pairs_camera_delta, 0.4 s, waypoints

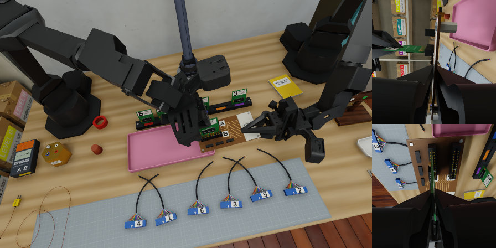R 50 -2 440, 61 33 72, -18 -83 53, 0. L 150 18 490, -96 27 10, 23 49 84, 1. Camera 573, -11 -53 -84

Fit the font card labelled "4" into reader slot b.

R: position x=+4 y=+0 z=+1 rotation rx=-0.2 ry=+0.6 rz=+0.1 grip=-1 | L: position x=+0 y=+0 z=+0 rotation rx=-0.1 ry=+0.0 rz=+0.0 grip=-1
